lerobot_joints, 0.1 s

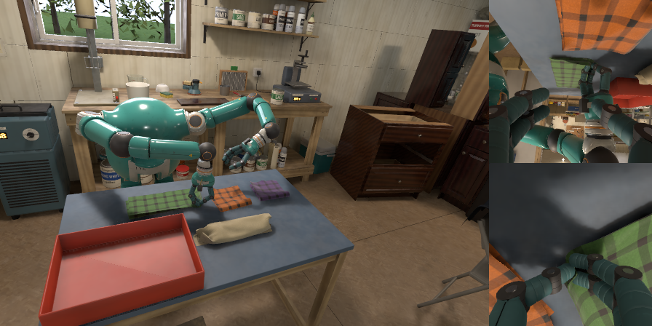R joints 130 11 -80 59 98 -92 -171, 496 155 14, -2 -6 -100, -40 -91 7, 0, tips 0 -4 139, 12 7 142, -12 8 142. L joints 69 118 -44 105 -14 71 1, 429 298 147, 1 -81 -59, 100 2 0, 49, tips 0 34 146, 12 -33 147, -12 -32 147. Torso joints 321. Base. Camera 1376 -113 689, -79 40 -46, 40 91 11
{"right_j1.pos": 130.0, "right_j2.pos": 10.9, "right_j3.pos": -80.0, "right_j4.pos": 58.5, "right_j5.pos": 97.9, "right_j6.pos": -92.2, "right_j7.pos": -171.1, "right_grip.pos": 0, "right_thumb_x.pos": 0.0, "right_thumb_y.pos": -3.9, "right_thumb_z.pos": 138.6, "right_index_x.pos": 11.5, "right_index_y.pos": 6.6, "right_index_z.pos": 142.0, "right_middle_x.pos": -11.5, "right_middle_y.pos": 7.5, "right_middle_z.pos": 142.0, "left_j1.pos": 69.4, "left_j2.pos": 117.7, "left_j3.pos": -44.0, "left_j4.pos": 105.4, "left_j5.pos": -14.0, "left_j6.pos": 71.3, "left_j7.pos": 1.0, "left_grip.pos": 39, "left_thumb_x.pos": 0.0, "left_thumb_y.pos": 33.6, "left_thumb_z.pos": 145.5, "left_index_x.pos": 11.5, "left_index_y.pos": -32.9, "left_index_z.pos": 146.6, "left_middle_x.pos": -11.5, "left_middle_y.pos": -32.4, "left_middle_z.pos": 146.7, "t1.pos": 320.7, "forward.pos": 0.0, "left.pos": 0.0, "turn_left.pos": 0.0}

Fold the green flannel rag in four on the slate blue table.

{"right_j1.pos": 130.2, "right_j2.pos": 9.7, "right_j3.pos": -80.1, "right_j4.pos": 56.4, "right_j5.pos": 98.1, "right_j6.pos": -92.9, "right_j7.pos": -172.0, "right_grip.pos": 0, "right_thumb_x.pos": 0.0, "right_thumb_y.pos": -2.9, "right_thumb_z.pos": 139.6, "right_index_x.pos": 11.5, "right_index_y.pos": 3.2, "right_index_z.pos": 141.6, "right_middle_x.pos": -11.5, "right_middle_y.pos": 3.7, "right_middle_z.pos": 141.6, "left_j1.pos": 69.4, "left_j2.pos": 117.6, "left_j3.pos": -44.0, "left_j4.pos": 105.3, "left_j5.pos": -14.0, "left_j6.pos": 71.3, "left_j7.pos": 1.0, "left_grip.pos": 39, "left_thumb_x.pos": 0.0, "left_thumb_y.pos": 33.5, "left_thumb_z.pos": 145.6, "left_index_x.pos": 11.5, "left_index_y.pos": -32.9, "left_index_z.pos": 146.6, "left_middle_x.pos": -11.5, "left_middle_y.pos": -32.6, "left_middle_z.pos": 146.8, "t1.pos": 320.7, "forward.pos": 0.0, "left.pos": 0.0, "turn_left.pos": 0.0}
